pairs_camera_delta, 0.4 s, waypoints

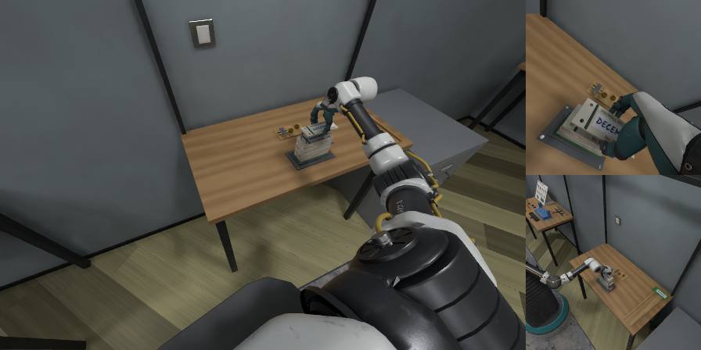R 223 -189 822, -3 64 77, -41 -70 58, 52, tips 16 13 124, 24 80 125, 6 80 125, -10 43 56, -22 42 51. Base. Head -34 49. Camera 662, 1 -64 -77

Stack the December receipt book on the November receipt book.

position x=-8 y=+9 z=+5 grip=-15 thumb thumb_x=+1 thumb_y=+12 thumb_z=-1 index index_x=-1 index_y=-6 index_z=+0 middle middle_x=+0 middle_y=-5 middle_z=-1 ring ring_x=+0 ring_y=+0 ring_z=+0 little little_x=+0 little_y=+0 little_z=+0 | base forward=+0 left=+0 turn_left=+0.0 | head pan=+0.1 tilt=+0.0
